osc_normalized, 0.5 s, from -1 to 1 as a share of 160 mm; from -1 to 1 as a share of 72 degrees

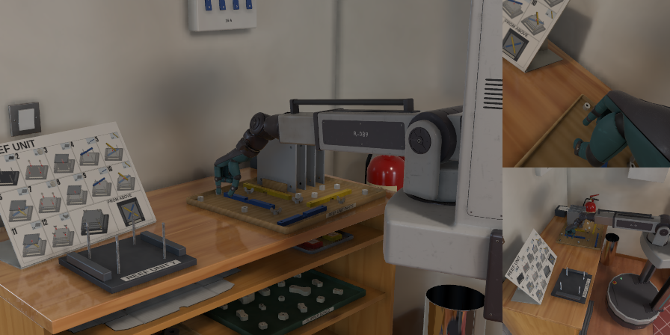R 714 -234 53, 3 15 -99, 99 -17 0, 11, tips 15 26 122, 15 69 123, 6 37 86, -8 32 78, -18 32 70. Base. Camera -214 1448 627, 43 -86 -25, -90 -45 -1

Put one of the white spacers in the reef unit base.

[-0.356, 0.111, 0.057, 0.000, 0.000, 0.000, 0.75, 0.000, 0.000, 0.000, 0.000, 0.000, 0.000, 0.000, 0.000, 0.000, 0.000, 0.000, 0.000, 0.000, 0.000, 0.000, 0.000, 0.000, 0.000]
